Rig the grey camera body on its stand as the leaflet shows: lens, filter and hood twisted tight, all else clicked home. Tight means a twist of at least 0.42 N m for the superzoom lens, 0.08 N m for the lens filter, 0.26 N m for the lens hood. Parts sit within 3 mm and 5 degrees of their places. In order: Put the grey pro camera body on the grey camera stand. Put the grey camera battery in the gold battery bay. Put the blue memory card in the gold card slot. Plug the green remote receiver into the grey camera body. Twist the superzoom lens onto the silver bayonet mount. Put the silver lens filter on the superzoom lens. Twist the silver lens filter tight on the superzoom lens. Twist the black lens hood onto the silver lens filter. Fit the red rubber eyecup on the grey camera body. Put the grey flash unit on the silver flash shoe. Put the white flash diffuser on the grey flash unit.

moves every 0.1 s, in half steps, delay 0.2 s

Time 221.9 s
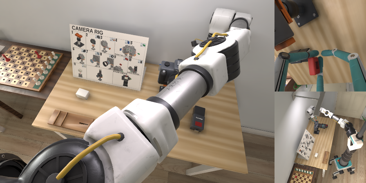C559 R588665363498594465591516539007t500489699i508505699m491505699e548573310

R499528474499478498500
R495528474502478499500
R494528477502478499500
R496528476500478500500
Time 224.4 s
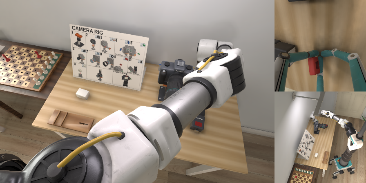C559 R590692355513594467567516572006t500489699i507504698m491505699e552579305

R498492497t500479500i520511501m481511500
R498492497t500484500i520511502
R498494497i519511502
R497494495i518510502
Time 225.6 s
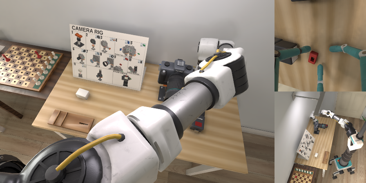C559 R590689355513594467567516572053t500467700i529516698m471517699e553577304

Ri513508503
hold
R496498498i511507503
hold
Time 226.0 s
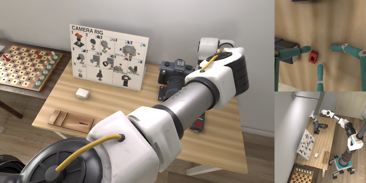C559 R590689355513594468567516572055t500467700i531518700m471517699e553577304

Ri510506502
hold
R497500495503504501500t500501500i503502501
R500496493513520501500i502501501
R502492489526538502500i501501501
R506482484534554504500i501501500
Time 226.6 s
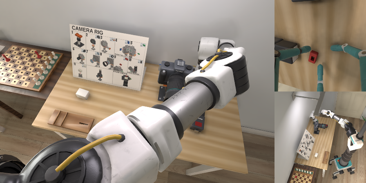C559 R590689355511594469570515570054t500468700i531517700m471517699e554576302

R510472479537560504500i499500499
R513460479534564504500i497498499
R516450477528564503500i497498499
R518440473523566502500
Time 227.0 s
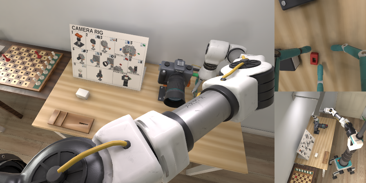C559 R591686354502599487589504545054t500468700i531518700m471517699e565571287

R520436472519564499500
R515458476512550499500
R509488484507532500500
hold
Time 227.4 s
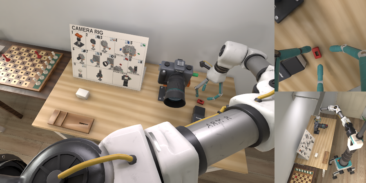C559 R594678351500600498599500513053t500468700i529516699m471517699e571567272

R499506496500506500500
hold
hold
R498496497
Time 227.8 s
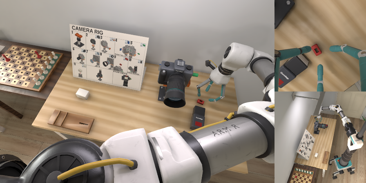C559 R596678350500600500600500503053t500468700i529516699m471517699e571567272

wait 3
R496496498
hold
hold
R496516498
R496538498
R495558496
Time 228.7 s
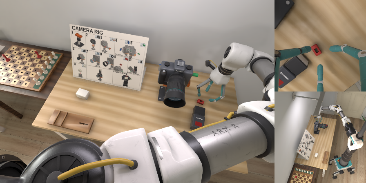C559 R595680351500600500600500503053t500468700i529516699m471517699e571567272

R495560496
R497548495
R497534495
R498516497
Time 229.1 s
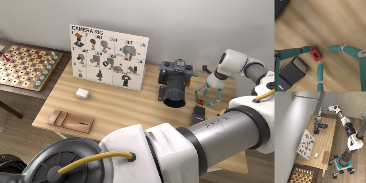C559 R595689350500600499600500503053t500468700i529516699m471517699e569569277

hold
R496498498
R495496496
hold
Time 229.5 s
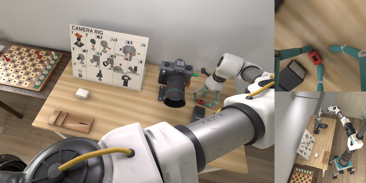C559 R595692350500600499600500503053t500468700i529516699m471517699e569570279

Rt500503500i498499500m502499500
Rt500509500i493496500m507496500
Rt500512500i490494500m510494500
Rt500513500i490494500m510494500
Rt500499500i490494500m499500500
Rt500503499i499500500m503496499
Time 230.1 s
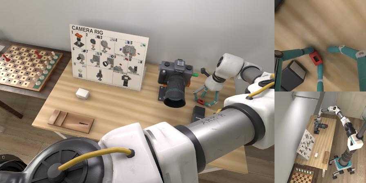C559 R595692350500600500600500503036t500477701i519511699m477515700e569570279

Rt500509497i494497497m511490496
Rt500517495i488493495m519487494
R498492497t500520494i483490493m523484492
R498474497t500518494i488493495m521482491
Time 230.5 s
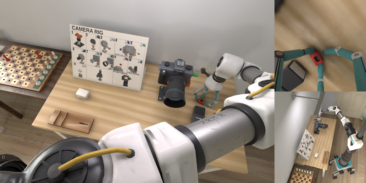C559 R595692350500600499600500503030t500478700i513508698m478516700e569570279

R496456498i494496497m519479492
R495452496i494497498m517478492
R497460495t500511497i500501500m510481495
R497476495
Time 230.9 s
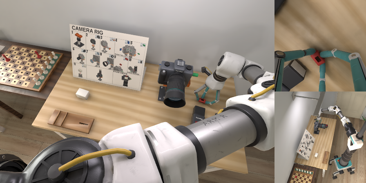C559 R595688351500600500600500503022t500480699i505503695m481518700e570568276

Rt500512497i499502500m510481495
Rm512480494
Rt500513496i498498499m513481494
hold
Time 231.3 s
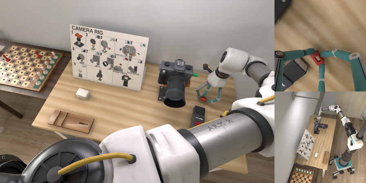C559 R595684350500600500600500503024t500479699i505505695m479516700e570568275

R494488494501500502500t500514496m514481494
R483444482504504507500t500515496i498499499m514480494
R469394468511508512500i497499499
R455358458514512517500m515479493e529478382
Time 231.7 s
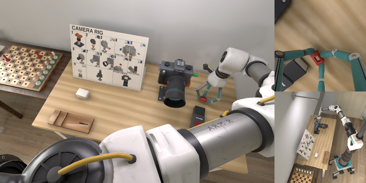C559 R595683350499600500600501503023t500478699i505504695m479516700e571567273

R446348452516514521500t500517495i495498498m516478492e524488374
R438350454517518525500t500518495i494497498m518477492
R431354457518520527500
R425360456517520529500m518477492
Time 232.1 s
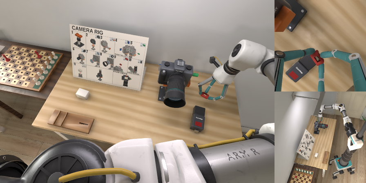C559 R587661345490599509599510496023t500479699i504504695m478516700e575563250

R417362459516522531500i496498498e496502404
R408370463515524533500
R399378467512528533500
R382392471509530532500
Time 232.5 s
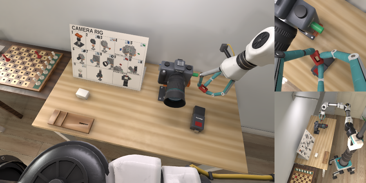C559 R573636339477595522595527486023t500479699i503504695m478515700e575563232

R369408477504534531500e490502449
R354438487497536528500e494502473
R346472497489538524500e499496496
R344512510483538514500i496499498m518476491e507484532
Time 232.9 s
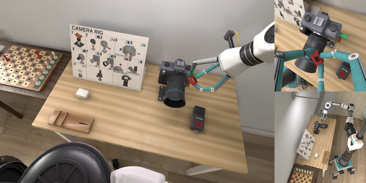C559 R549617334465588533583545468023t500479699i503504694m478515700e573562221

R347548520476538507500e512476569
R361578530472536497500e514478611
R375600535471532493500e511490639
R390616540472530487500
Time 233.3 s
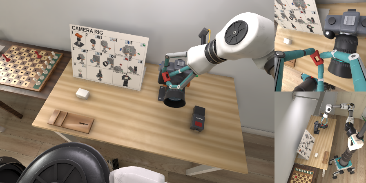C559 R526621337467589531572545447023t500479699i503504694m477514700e574559231

R400624540473526484500i498499499m519477491
R409632544473524482500
R418636543474522479500
R426642544476520478500
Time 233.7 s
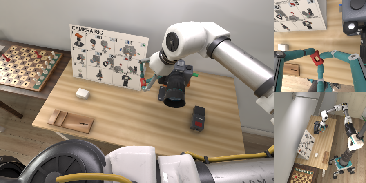C559 R507645344480596518563527427023t500479699i503504694m477514700e574560261

R435644543478518478500
R442646543481516479500
R452644539485514481500e420560625
R467620529490510485500e434550589
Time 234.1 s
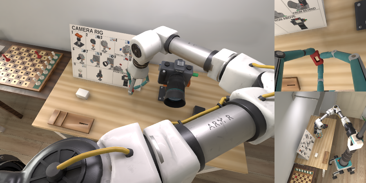C559 R496670351493600505557508418023t500479699i503504694m477514700e563571290

R481586518496506491500
R492546506i498500500
hold
R499502498
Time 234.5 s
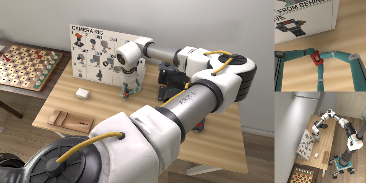C559 R492688355500600500553500415023t500479699i503504694m477514700e554578303

hold
hold
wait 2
R501498497
hold
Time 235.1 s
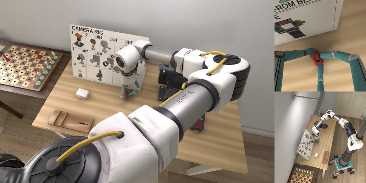C559 R492689355500600500553500415023t500479699i503505695m477514700e554578303

hold
hold
R500506500498494501500t499517495i499499499m520478491
R502512499499488503500
R502516499499488503500
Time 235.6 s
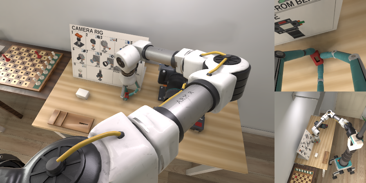C559 R492689355500600500554500416023t500479699i503504695m477515700e554578303

R501514497499492503500
R499508498501496502500
hold
hold
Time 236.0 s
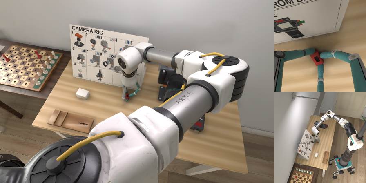C559 R493692356498600500559501419023t500479699i504504695m477515700e554579303

hold
Rt500509498i499500500m510488497
Rt500499500i499500500m500500501
Ri501500500m499500500
Rt500499500i502501500m498501500
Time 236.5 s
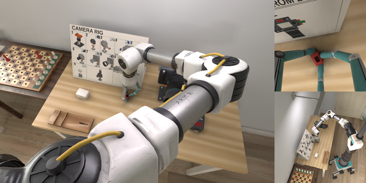C559 R493692356498600500559501419024t500478700i504504695m477515700e554579303

Rt500499500i503502500m498501500
Rt500498499i503502500m497501500
Rt500492499i514508502m491504500
Rt500491500i518509504m489504500
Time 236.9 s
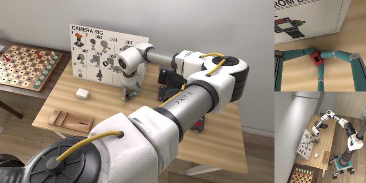C559 R493692356498600500559501419029t500475700i506506695m476516699e554579303

R498498497t500495500i517508503m489504500
Ri510504502m492502500
R498484497t500501500
R499462498i503501501
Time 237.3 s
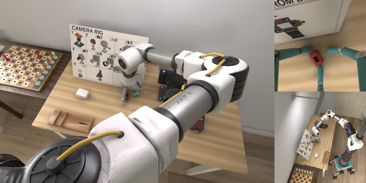C559 R493692356498600500559501419055t500467699i525515698m465520699e554579303

R499452498m503499501
R501464497m506498500
Rm507497500
Rm506497500
